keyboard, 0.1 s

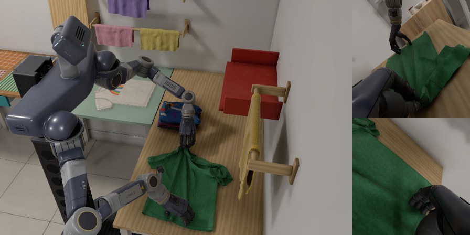R 6 1167 766, 0 100 0, 99 0 -16, 70, tips 17 4 124, 21 88 125, 4 90 124, -12 83 122, -28 85 109. L 33 1143 1142, -2 97 -25, 8 25 97, 0, tips 18 -42 125, 22 -54 127, 9 -52 128, -13 -47 122, -27 -49 109. Base. Camera 1982, 0 64 77, 100 0 0

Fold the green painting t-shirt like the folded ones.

R> x3 L> a1 f3 w1
